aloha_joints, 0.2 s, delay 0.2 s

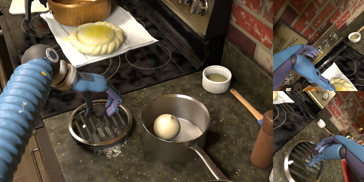R joints 128 68 -107 129 66 -74 69, 644 -321 985, 9 -1 -100, 99 -8 9, 43, tips 15 12 144, 23 71 142, 6 71 142, -10 71 138. L joints 114 14 -68 69 65 -97 49, 876 -17 1242, 0 0 -100, -100 0 0, 116, tips 15 27 139, 23 -111 142, 6 -111 142, -10 -112 137. Torso joints 235. Camera 453 -1045 1688, 30 70 -65, 91 -41 -2
[1.995, 0.249, -1.184, 1.211, 1.129, -1.699, 0.863, 1.00, 0.015, 0.027, 0.139, 0.023, -0.111, 0.142, 0.006, -0.111, 0.142, -0.010, -0.112, 0.137, 2.238, 1.184, -1.872, 2.244, 1.150, -1.294, 1.208, 0.37, 0.015, 0.012, 0.144, 0.023, 0.071, 0.142, 0.006, 0.071, 0.142, -0.010, 0.071, 0.138, 0.235]

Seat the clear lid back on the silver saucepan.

[1.995, 0.249, -1.184, 1.211, 1.129, -1.698, 0.863, 1.00, 0.015, 0.027, 0.139, 0.023, -0.111, 0.142, 0.006, -0.111, 0.142, -0.010, -0.112, 0.137, 2.238, 1.184, -1.872, 2.245, 1.150, -1.294, 1.208, 0.21, 0.016, 0.035, 0.145, 0.022, 0.058, 0.139, 0.006, 0.064, 0.140, -0.010, 0.066, 0.138, 0.235]
